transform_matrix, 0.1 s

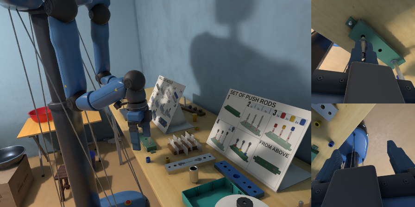R 341 -340 197, 0 0 -100, -22 -98 0, 94. L 265 58 86, 0 0 -100, 82 -57 0, 10. Base. Camera 496 -1072 573, -12 94 -31, 99 9 -10
right matrix: 0.976 -0.216 -0.003 0.341 -0.216 -0.976 -0.003 -0.340 -0.002 0.004 -1.000 0.197; gripper: 0.094
left matrix: 0.572 0.820 0.000 0.265 0.820 -0.572 0.002 0.058 0.002 -0.001 -1.000 0.086; gripper: 0.010
base: 0.000 0.000 0.000

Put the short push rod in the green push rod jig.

left matrix: 0.572 0.820 0.000 0.266 0.820 -0.572 0.002 0.059 0.002 -0.001 -1.000 0.081; gripper: 0.000
